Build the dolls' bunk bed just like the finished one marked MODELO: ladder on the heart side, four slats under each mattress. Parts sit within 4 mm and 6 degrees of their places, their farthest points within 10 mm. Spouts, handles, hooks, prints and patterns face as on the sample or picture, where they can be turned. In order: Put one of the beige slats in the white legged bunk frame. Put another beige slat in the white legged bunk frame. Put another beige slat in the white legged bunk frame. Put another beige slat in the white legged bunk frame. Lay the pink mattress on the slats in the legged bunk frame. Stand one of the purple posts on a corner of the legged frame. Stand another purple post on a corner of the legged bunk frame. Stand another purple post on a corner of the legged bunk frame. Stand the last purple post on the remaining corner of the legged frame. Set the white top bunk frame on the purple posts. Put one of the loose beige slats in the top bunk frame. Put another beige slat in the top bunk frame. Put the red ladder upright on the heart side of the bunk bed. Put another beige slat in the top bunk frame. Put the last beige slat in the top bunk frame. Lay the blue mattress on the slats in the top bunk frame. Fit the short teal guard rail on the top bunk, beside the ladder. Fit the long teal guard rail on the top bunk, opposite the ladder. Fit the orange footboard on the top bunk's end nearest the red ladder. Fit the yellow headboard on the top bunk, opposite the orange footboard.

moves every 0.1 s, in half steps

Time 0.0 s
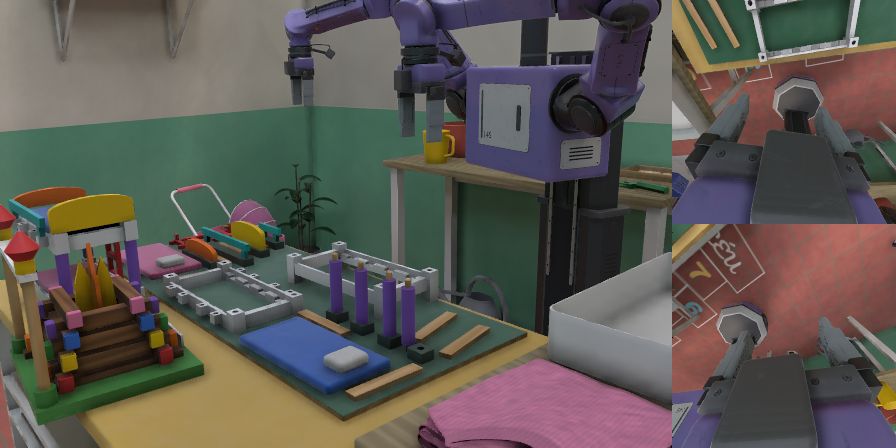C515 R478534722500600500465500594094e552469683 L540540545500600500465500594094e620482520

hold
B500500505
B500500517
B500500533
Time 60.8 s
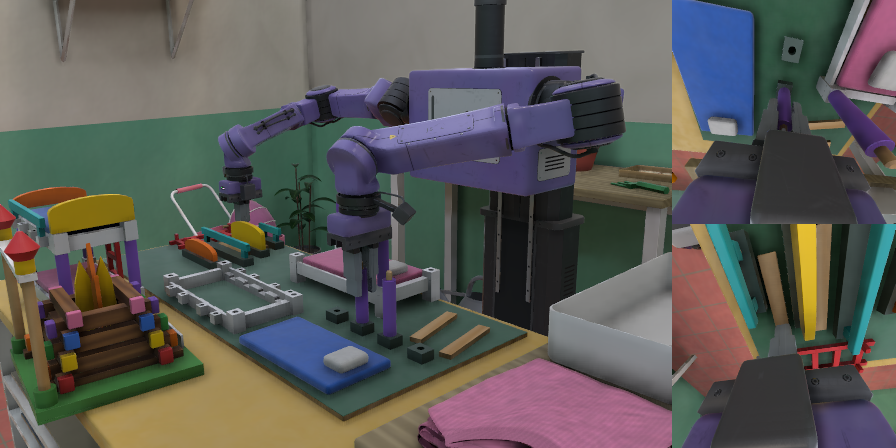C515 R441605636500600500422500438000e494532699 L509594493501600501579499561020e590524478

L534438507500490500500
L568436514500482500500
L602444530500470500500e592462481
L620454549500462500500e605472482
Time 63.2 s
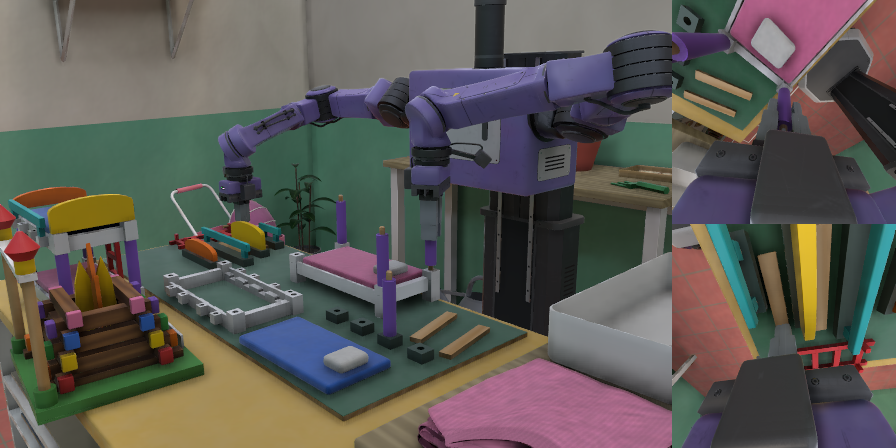C515 R441605636500600500422500438000e494532699 L542582527500600500537500593020e607510477

hold
hold
hold
L500516500
L500522500
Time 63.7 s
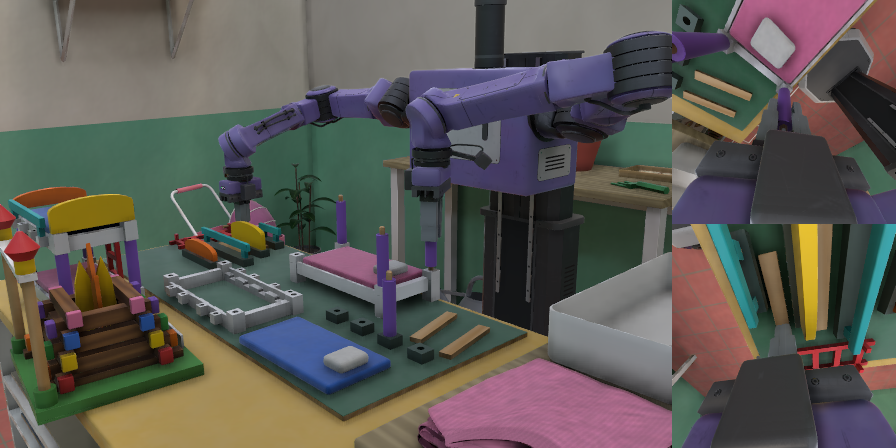C515 R442605636500600500422500438000e494532699 L542583527500600500537500593020e607510476

R500500498 L500526500
L500526500
L500528498
L500530498
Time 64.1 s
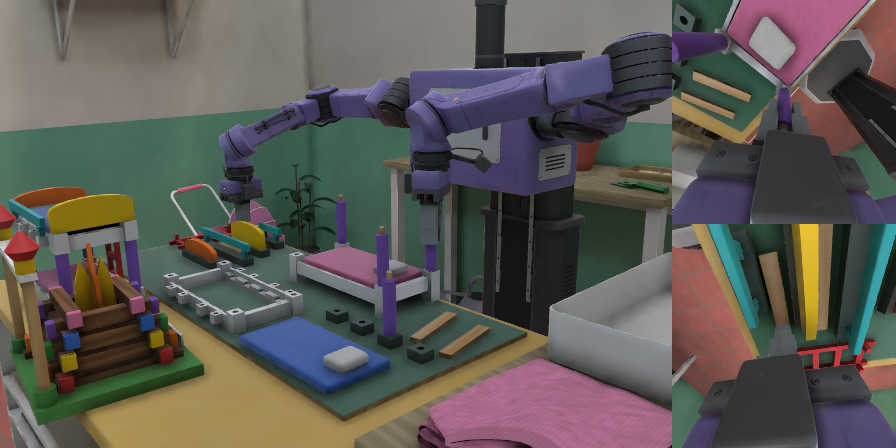C515 R442605636500600500422500438000e494532699 L542584527500600500537500593020e606511476

L500528498
hold
hold
hold
R500518498 L500514498
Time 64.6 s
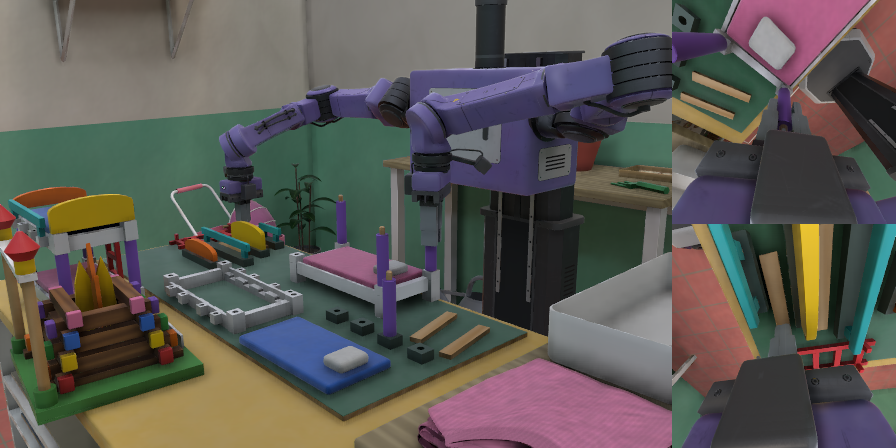C515 R442605636500600500422500438000e494532699 L542585527500600500537500593020e606511476

R500532498 L500504498e498506500
R500536498 L500502498e502508498
R498526500 L500500500500500498516
R495512505
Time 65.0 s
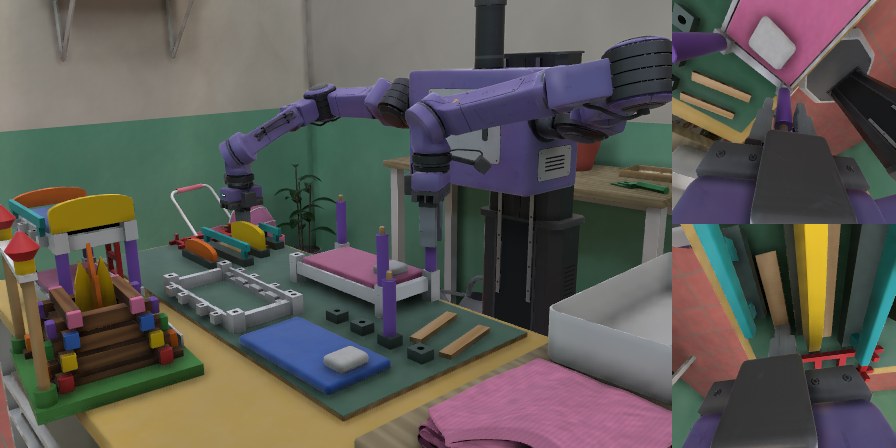C515 R442609636500600500422500438000e493531698 L542585527500600500537500593036e606512476

R490510512 L500500500
R486510519500502500500
R483510524
R483510526
